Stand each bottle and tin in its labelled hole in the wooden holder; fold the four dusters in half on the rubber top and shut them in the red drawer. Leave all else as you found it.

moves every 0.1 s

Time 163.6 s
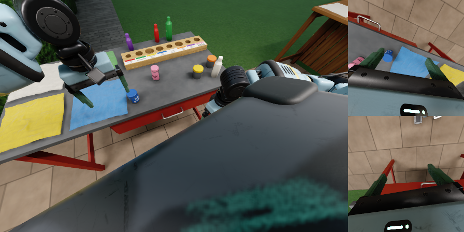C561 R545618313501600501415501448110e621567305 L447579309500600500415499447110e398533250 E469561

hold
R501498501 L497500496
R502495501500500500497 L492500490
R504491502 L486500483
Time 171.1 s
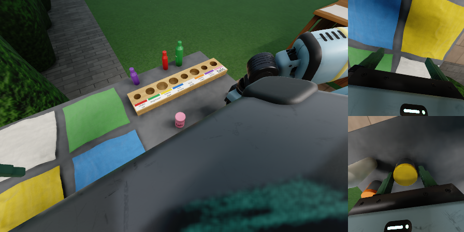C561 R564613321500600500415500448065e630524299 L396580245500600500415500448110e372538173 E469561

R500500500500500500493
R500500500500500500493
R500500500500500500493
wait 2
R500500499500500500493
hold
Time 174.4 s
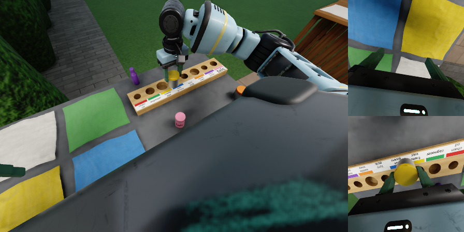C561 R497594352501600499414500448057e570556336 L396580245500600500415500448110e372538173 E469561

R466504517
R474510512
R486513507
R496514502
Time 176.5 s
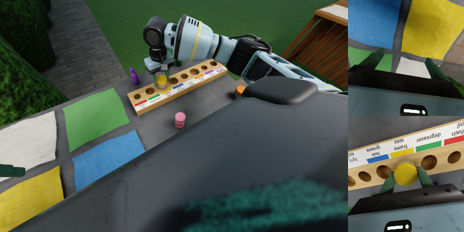C561 R485607357500600499414500448057e559560335 L396580245500600500415500448110e372538172 E469561

R500505500
R500506500
R500506500
R500505500
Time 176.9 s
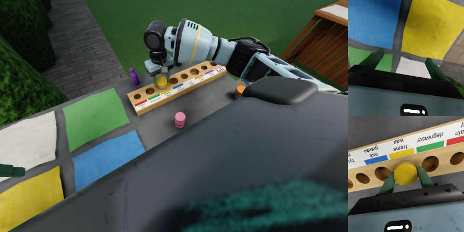C561 R485609357500600499414500448057e559561335 L396580245500600500415500448110e372538172 E469561

R500504500
R500505500
R500505500
R500500500
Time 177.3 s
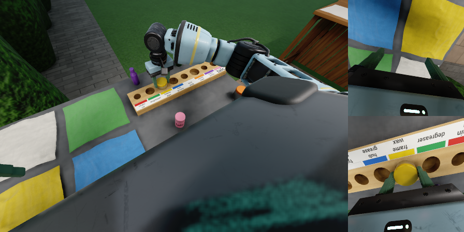C561 R485610357500600500414500448057e558562335 L396580245500600500415500448110e372538173 E469561

hold
hold
hold
hold
hold
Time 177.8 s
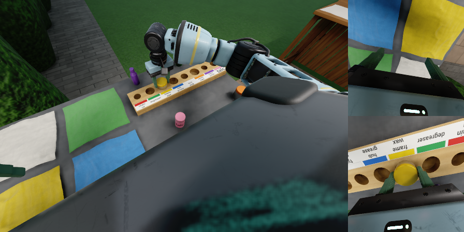C561 R485610357500600500414500448057e559561335 L396580245500600500415500448110e372538173 E469561

R500500500500500500516
hold
hold
hold
R500497500
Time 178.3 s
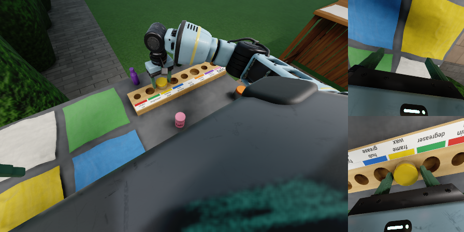C561 R485610357500600500414500448073e559561335 L396580245500600500415500448110e372538172 E469561

R500490500
R500481499
R500471498500499500500
R501468491500497500500
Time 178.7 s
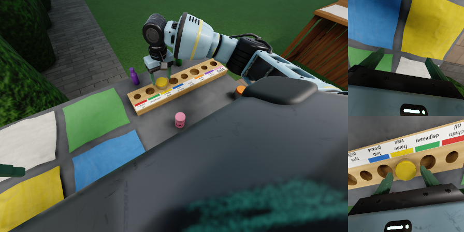C561 R485604357500600499415500448073e558558336 L396580245500600500415500448110e372538172 E469561

R501476474500493500500
R502487459500489500500
R502494453500488500500e508494501
R502498452499487500503e506490502
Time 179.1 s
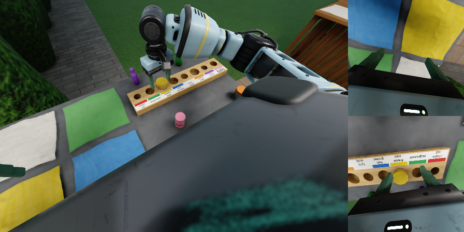C561 R485595341499600500423500436073e561556336 L396580245500600500415500448110e372538173 E469561

R503500451499487499500e501495501
R503500451499487499500
R502499451500487500500e494499500
R502499450500486500500e493492502
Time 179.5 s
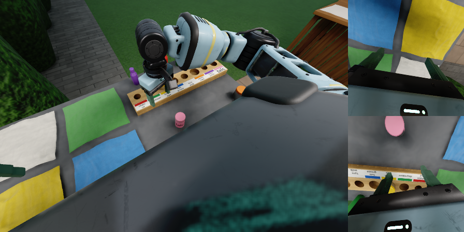C561 R487595320500600500437500422076e561555336 L396580245500600500415500448110e372538172 E469561

R502499451499487500500e488492501
R502499452499487500503
R502499452499487500500
R502500452499487499500e474498498
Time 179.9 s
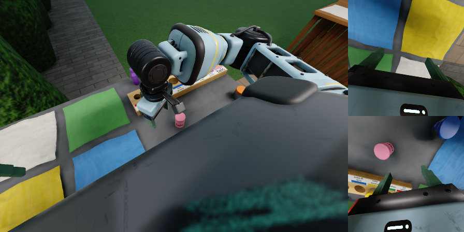C561 R487594298500600500455500411079e553553336 L396580245500600500415500448110e372538173 E469561

R502499452500487500500e470494497
R502499452500487500500e468497495
R503499451499487500500e464490493
R502500455499488500500e464486492
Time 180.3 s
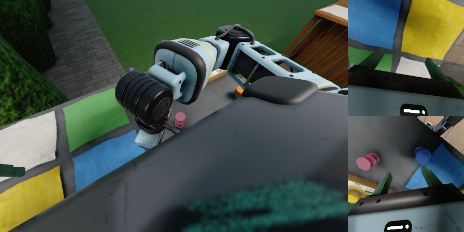C561 R488594279500600500471500404079e539550334 L396580245500600500415500448110e372538173 E469561

R502505464500490500500e469496490
R501510473500492500500e477505491
R501514486
R500514496
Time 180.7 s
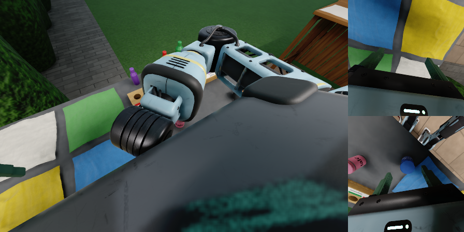C561 R489598264500600501485501401079e528550330 L396580245500600500415500448110e372538173 E469561

R500508500499500500500
R500502501
hold
hold
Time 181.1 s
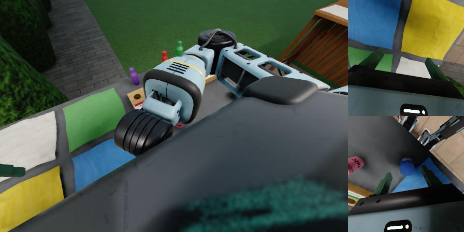C561 R489600265500600500485500401079e529552330 L396580245500600500415500448110e372538173 E469561

R499504500
R497509499
R496515499
R496518499
